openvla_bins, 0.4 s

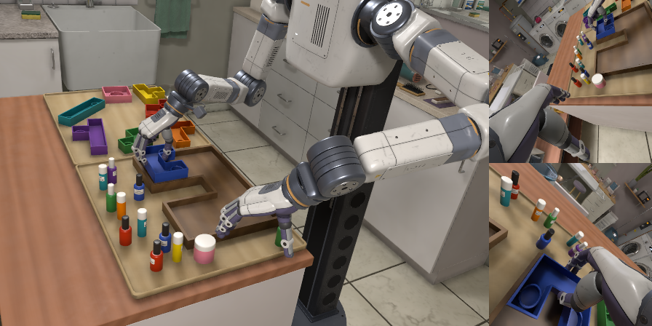R -249 -15 1277, -13 85 52, -87 16 -48, 41, tips 16 18 124, 24 74 126, 7 74 125, -10 43 56, -22 41 51. L 25 133 820, -12 86 49, 88 32 -35, 96, tips 15 12 123, 21 -106 124, 4 -106 125, -13 -107 122, -28 -104 102. Base. Camera 715, 12 -86 -49

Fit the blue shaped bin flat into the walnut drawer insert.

127 134 132 125 129 126 71 127 128 128 128 128 128 128 128 128 128 128 128 128 128 128 128 128 128 128 128 128 255 128 128 128 128 128 128 128 128 128 128 128 128 128 128 128 128 128 128
